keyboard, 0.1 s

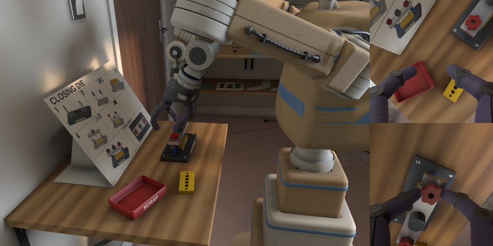R -27 429 957, 0 100 0, 99 0 17, 25, tips 0 -21 146, 0 20 146. L -63 351 729, -41 88 23, 84 27 46, 40, tips 0 29 146, 0 -28 147. Base. Camera 1301, -2 43 90, 100 4 0

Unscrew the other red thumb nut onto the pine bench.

R> q13 x15 L> x1
